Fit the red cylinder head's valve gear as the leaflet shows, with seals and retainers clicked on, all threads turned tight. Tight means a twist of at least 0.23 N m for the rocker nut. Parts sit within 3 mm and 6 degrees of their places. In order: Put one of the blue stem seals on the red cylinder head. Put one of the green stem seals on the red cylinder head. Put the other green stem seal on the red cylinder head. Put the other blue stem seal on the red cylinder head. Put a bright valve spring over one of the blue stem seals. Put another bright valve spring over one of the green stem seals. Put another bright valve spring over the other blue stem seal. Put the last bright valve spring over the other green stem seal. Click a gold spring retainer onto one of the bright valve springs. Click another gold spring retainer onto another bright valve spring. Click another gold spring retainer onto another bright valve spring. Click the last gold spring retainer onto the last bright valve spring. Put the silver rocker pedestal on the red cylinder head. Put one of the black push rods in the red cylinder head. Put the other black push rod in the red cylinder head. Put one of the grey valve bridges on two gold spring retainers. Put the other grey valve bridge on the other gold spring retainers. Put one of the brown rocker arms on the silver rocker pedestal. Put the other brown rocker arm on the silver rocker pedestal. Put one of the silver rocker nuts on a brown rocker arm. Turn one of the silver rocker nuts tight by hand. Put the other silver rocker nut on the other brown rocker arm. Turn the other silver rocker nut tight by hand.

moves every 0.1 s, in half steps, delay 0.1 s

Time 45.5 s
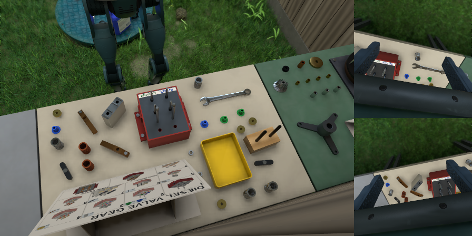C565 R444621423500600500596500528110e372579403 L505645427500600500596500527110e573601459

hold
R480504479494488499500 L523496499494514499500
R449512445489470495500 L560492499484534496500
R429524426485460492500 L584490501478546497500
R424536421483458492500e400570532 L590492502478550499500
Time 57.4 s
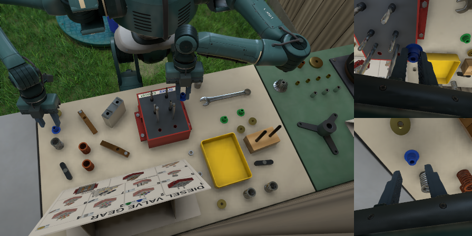C565 R401710338502597474600500508040e359632411 L511685356502596474600499507019e585640369

L472496488e473474486
L491498495e493490496
Re499506502 Le499496502
hold
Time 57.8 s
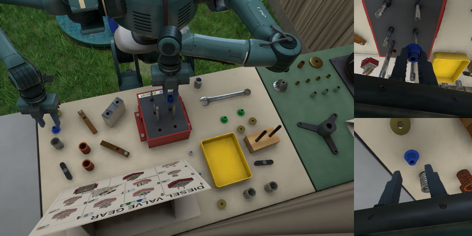C565 R401709338502597474600500508040e359632411 L503683353503597474600499510019e576634365

hold
L502510499
L502518499
L502522499
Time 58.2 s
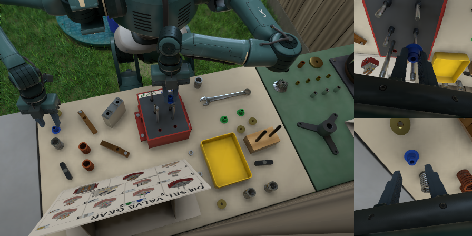C565 R401709338502597474600500508040e359633412 L503684353503596474600499510019e577634365

L502522501
L500526500
L500524500
L500514500
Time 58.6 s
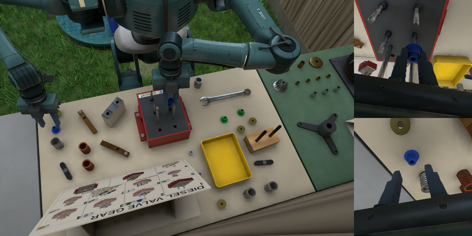C565 R401709338502597474600500508040e359633412 L503689353503597474600499510019e577637365

hold
hold
hold
L500518500
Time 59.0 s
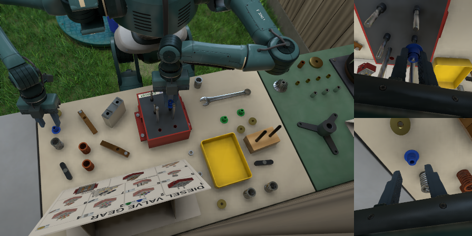C565 R401709338502597474600500508040e359633412 L503691353503596474600499510019e577638365

L500538500500498500500
L500546500
L500542500
L500534500
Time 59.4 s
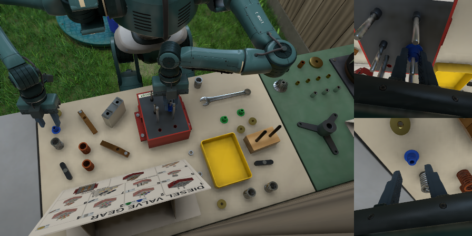C565 R401709338502597474600500508040e359633412 L503699353503597474599499511019e577642365

L501526498
L500524500
L500530500
L500530500
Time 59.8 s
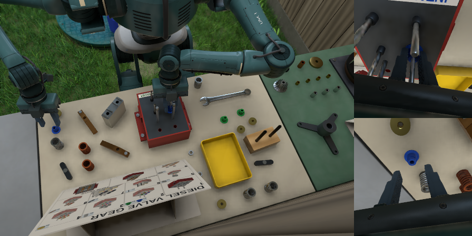C565 R401709339502597474600500508040e359632412 L503701353503596473599500510019e577643366

hold
hold
L500512500
L500498500
L500494500
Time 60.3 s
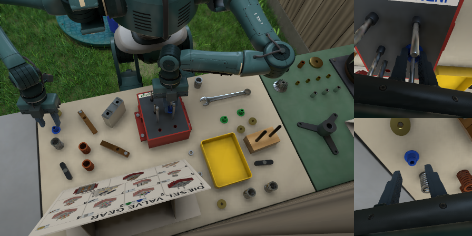C565 R401710338502597474600500508040e359633412 L503701353503596474599500511019e577643366

hold
hold
hold
L500494500500500500510
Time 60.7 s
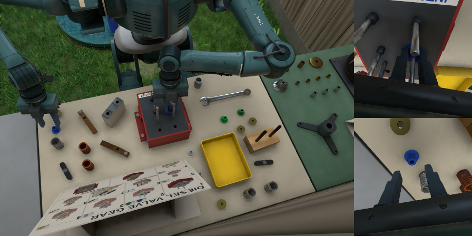C565 R401709338502597474600500508040e359633412 L503701353503597474599500511019e577643366

L500494500500500500509
hold
hold
L500494500
L500458500
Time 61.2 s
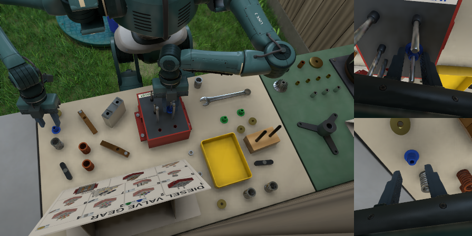C565 R401709338502597474600500508040e359633412 L503700353503597474599500511028e577643366

L502418501
L512402501
L529408502502500501513
L556432500
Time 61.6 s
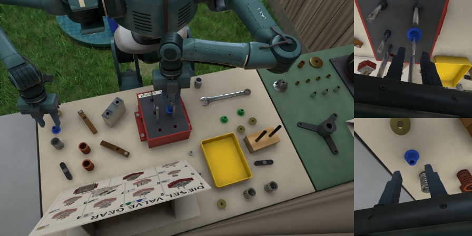C565 R401710338502597474600500508040e359633412 L504686353503596474599500510028e578635366

L581460501
L594496501
L596526501
L591546502
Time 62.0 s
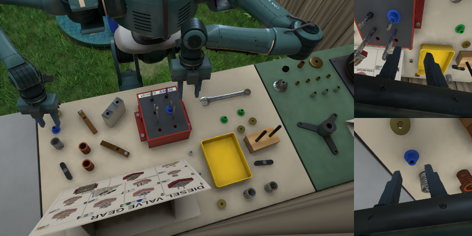C565 R401709338502597474600500508040e359633412 L522677353502597474599500511041e598632378

L587556501
L583564502
L579570500
L573572501
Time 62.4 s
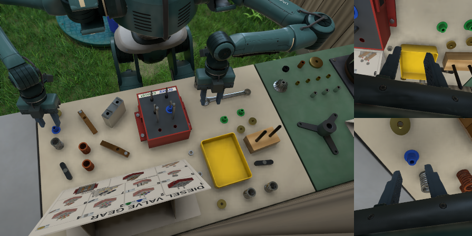C565 R401709338502597474600500508040e359633412 L540690353502597475599500510041e611640395

L568574501
L556576500
L544572500
L527550500
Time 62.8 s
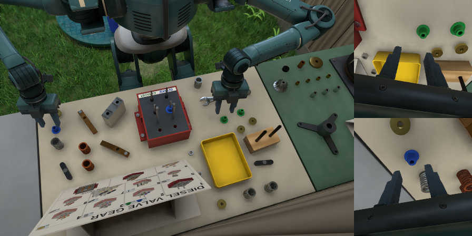C565 R401709338502597474600500508040e359633412 L553704353502597475599500510041e616644405

L513526500
hold
L500502500
hold
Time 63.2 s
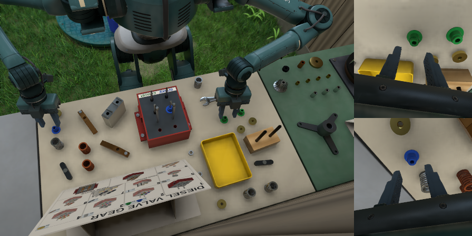C565 R401709338502597474600500508040e359633412 L556711353502597475599500510041e617647408

hold
L499524502
L499548504
L499552504
L499536502
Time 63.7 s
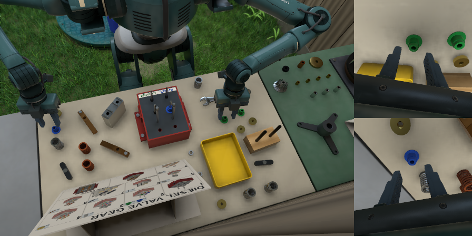C565 R401710338502597474600500508040e359633412 L556716354503597475599500510041e617649408

L500518500
hold
hold
L499500502500500500467
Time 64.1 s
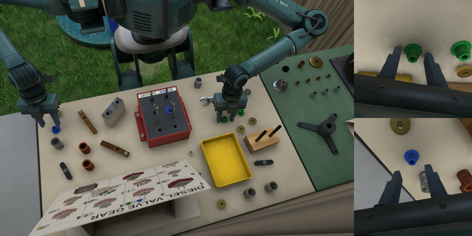C565 R401709338502597474600500508040e359633412 L556721354503597475599500511041e616651408

hold
L500500500
hold
hold
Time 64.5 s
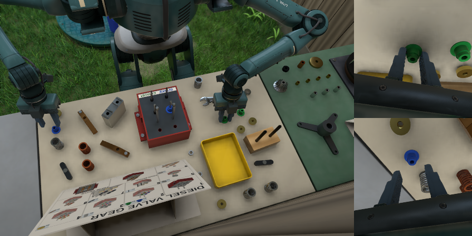C565 R401709338502597474600500508040e359633412 L556721354502597475599500511020e616651408

hold
L500492500
L500456500
L496418501
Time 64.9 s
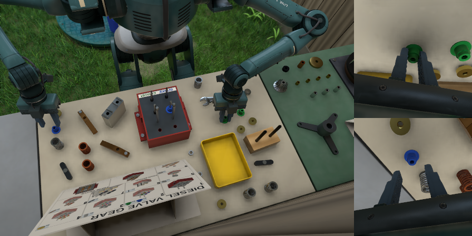C565 R401709338502597474600500508040e359633412 L556720354503597475599500510019e616651408

L481402507
L463408512500502500500
L441420516
L424432517e464470425
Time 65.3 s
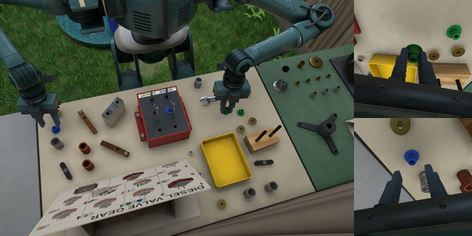C565 R401709338502597474600500508040e359633412 L552702355502597474599500510019e617644406

L414440514
L410446509
L405454505
L402462500
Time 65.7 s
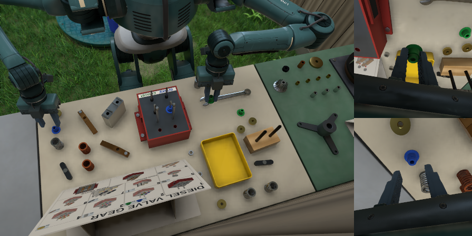C565 R401710338502597474600500508040e359633412 L535688358502597474600500510019e607639389

L400470493
L398478486
L397486480500502500500
L399496474
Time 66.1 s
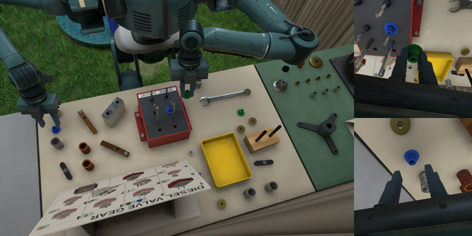C565 R401709338502597474600500508040e359633412 L514682357503597475600500510019e588635371

L407506470
L420514468
L447512476
L473508486
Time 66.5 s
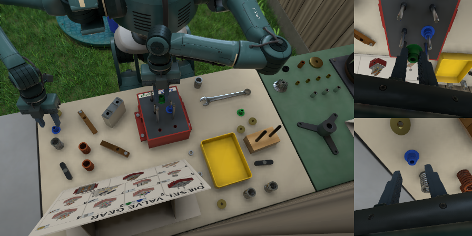C565 R401710338502597474600500508040e359633412 L494682352503597475600499509019e568634362

hold
hold
hold
L500500500
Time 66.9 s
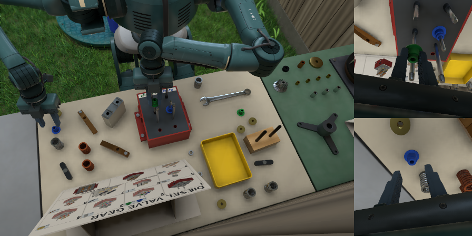C565 R401709338502597474600500508040e359633412 L490683350502597474600500509019e564634361

L500502500
L500510500
L500518500
L500522500
L500524500
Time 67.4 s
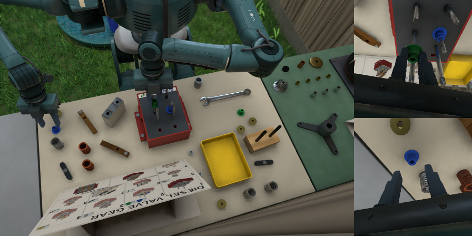C565 R401709338502597474600500508040e359633412 L490685350503597474600500509019e564635361

L501524498
L500524500
L500514500
L500506500
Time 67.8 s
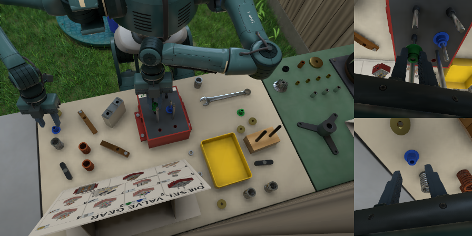C565 R401709338502597474600500508040e359633412 L490690350503597474600500509019e565638361

hold
hold
L500518500
L500536500
